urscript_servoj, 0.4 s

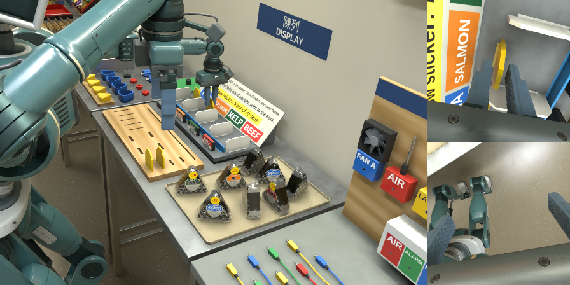R joints 165 58 -125 99 -49 115 -142, 324 -331 412, 0 0 -100, 0 -100 0, 110. L joints 84 37 -81 41 83 -90 -70, 610 396 72, 0 0 -100, -96 -26 0, 18. Torso joints 386. Base. Camera 229 -979 725, 24 83 -50, 97 -25 7
servoj([2.8816, 1.0138, -2.1897, 1.7312, -0.8619, 2.0156, -2.4711]) # right
rq_move(0) # right
servoj([1.4589, 0.6398, -1.4098, 0.7208, 1.4403, -1.5625, -1.2298]) # left
rq_move(213) # left
set_torso([0.386])
set_base([0.000, 0.000, 0.0000])

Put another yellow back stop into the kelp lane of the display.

servoj([1.5081, 0.7239, -1.3764, 0.9726, 1.4440, -1.6671, -1.0661]) # left
